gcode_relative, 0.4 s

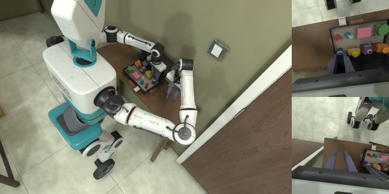R 368 -334 198, 0 0 -100, 4 100 0, 30. L 493 -115 92, 17 -2 -99, 7 100 0, 24. Base. Camera -204 -559 980, 48 33 -81, 71 -69 14

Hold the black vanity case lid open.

T2 G91 G1 X0.0 Y0.0 Z3.7 A0.0 B0.0 C0.0 S34.0
